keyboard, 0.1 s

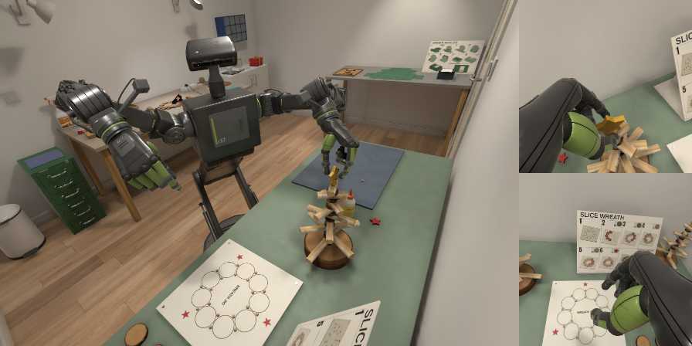R -218 294 443, 38 90 19, 48 -1 -88, 18, tips 15 23 124, 15 70 125, 6 43 75, -10 40 66, -21 39 60. L 163 367 536, -24 91 -34, -77 3 63, 12, tips 15 -27 124, 15 -66 126, 6 -43 70, -10 -40 63, -21 -39 56. Base. Camera 671, -5 55 84, 100 9 0

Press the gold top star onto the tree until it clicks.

R> x1 L> r1 middle 0 0 1 ring 0 0 1
